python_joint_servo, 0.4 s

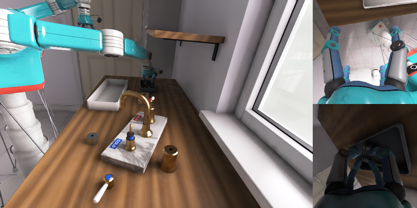R joints 83 39 -88 52 98 -40 -129, 715 -207 68, 51 27 -82, -83 42 -38, 28, tips 0 -20 123, 20 0 123, 0 21 123, -21 0 123. L joints 108 42 -70 95 -68 98 -11, 413 74 298, 0 0 -100, 0 -100 0, 126, tips 0 73 123, 73 0 123, 0 -73 123, -73 0 123. Torso joints 404. Base. Camera 46 -966 379, 63 64 -44, 74 -67 9
right.servo_j([1.441, 0.677, -1.534, 0.914, 1.707, -0.694, -2.253])
right.gripper.move(0.028)
right.move_thumb(0.000, -0.020, 0.123)
right.move_index(0.020, 0.000, 0.123)
right.move_middle(0.000, 0.021, 0.123)
right.move_ring(-0.021, 0.000, 0.123)
left.servo_j([1.888, 0.737, -1.221, 1.664, -1.181, 1.705, -0.198])
left.gripper.move(0.126)
left.move_thumb(0.000, 0.073, 0.123)
left.move_index(0.073, 0.000, 0.123)
left.move_middle(0.000, -0.073, 0.123)
left.move_ring(-0.073, 0.000, 0.123)
torso.move(0.404)
base.move(0.000, 0.000, 0.000)

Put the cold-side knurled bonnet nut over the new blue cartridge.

right.servo_j([1.452, 0.708, -1.541, 0.966, 1.691, -0.696, -2.218])
right.gripper.move(0.047)
right.move_thumb(0.000, -0.032, 0.123)
right.move_index(0.032, 0.000, 0.123)
right.move_middle(0.000, 0.033, 0.123)
right.move_ring(-0.032, 0.000, 0.123)
left.servo_j([1.888, 0.737, -1.221, 1.665, -1.181, 1.705, -0.197])
